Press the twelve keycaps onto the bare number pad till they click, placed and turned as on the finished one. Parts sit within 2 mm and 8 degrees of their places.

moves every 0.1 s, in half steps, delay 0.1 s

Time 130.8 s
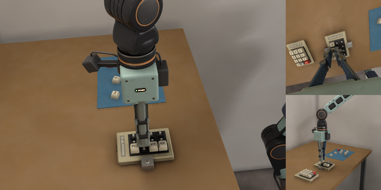C541 R492630373500600500492500600014e552513416

R500508502
R502516502
R502518500
R500512500
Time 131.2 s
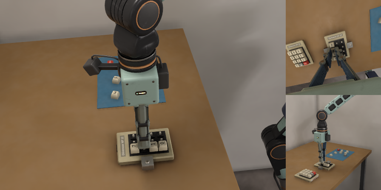C541 R493632373500600500492500600014e551514416

R498508500
R498504500500500500508
R500502500
hold
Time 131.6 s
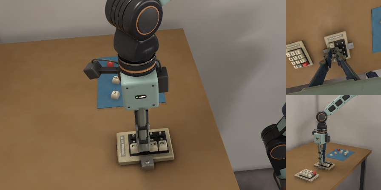C541 R492634373500600500492500600018e551515415

hold
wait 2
R500494500
R500488500500500500478
hold
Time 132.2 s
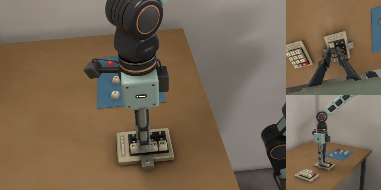C541 R493633373500600500492500600019e551514415

hold
hold
hold
R500504500
